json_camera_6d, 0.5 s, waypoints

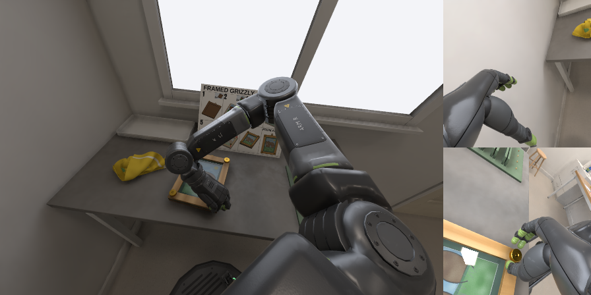R -22 187 511, -6 71 70, 92 32 -24, 32, tips 15 24 124, 23 71 125, 6 70 125, -10 39 63, -22 39 56. L -491 198 36, -6 71 71, 59 60 -55, 96, tips 15 12 123, 21 -106 124, 4 -106 125, -13 -107 122, -28 -104 102. Base. Head -36 41. Camera 542, 6 -71 -71
{"right": {"position": [-0.022, 0.187, 0.511], "rotation": [0.392, -0.632, 0.669, 0.918, 0.318, -0.238], "gripper": 0.032, "thumb": [0.015, 0.024, 0.124], "index": [0.023, 0.071, 0.125], "middle": [0.006, 0.070, 0.125], "ring": [-0.010, 0.039, 0.063], "little": [-0.022, 0.039, 0.056]}, "left": {"position": [-0.491, 0.198, 0.036], "rotation": [0.808, -0.383, 0.448, 0.586, 0.597, -0.548], "gripper": 0.096, "thumb": [0.015, 0.012, 0.123], "index": [0.021, -0.106, 0.124], "middle": [0.004, -0.106, 0.125], "ring": [-0.013, -0.107, 0.122], "little": [-0.028, -0.104, 0.102]}, "base": [0.000, 0.000, 0.000], "head": [-0.630, 0.707]}

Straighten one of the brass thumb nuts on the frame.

{"right": {"position": [-0.022, 0.177, 0.491], "rotation": [0.392, -0.631, 0.669, 0.918, 0.318, -0.237], "gripper": 0.031, "thumb": [0.015, 0.024, 0.124], "index": [0.023, 0.070, 0.125], "middle": [0.006, 0.071, 0.125], "ring": [-0.010, 0.039, 0.065], "little": [-0.022, 0.039, 0.059]}, "left": {"position": [-0.491, 0.198, 0.036], "rotation": [0.808, -0.382, 0.448, 0.586, 0.597, -0.548], "gripper": 0.096, "thumb": [0.015, 0.012, 0.123], "index": [0.021, -0.106, 0.124], "middle": [0.004, -0.106, 0.125], "ring": [-0.013, -0.107, 0.122], "little": [-0.028, -0.104, 0.102]}, "base": [0.000, 0.000, 0.000], "head": [-0.630, 0.707]}
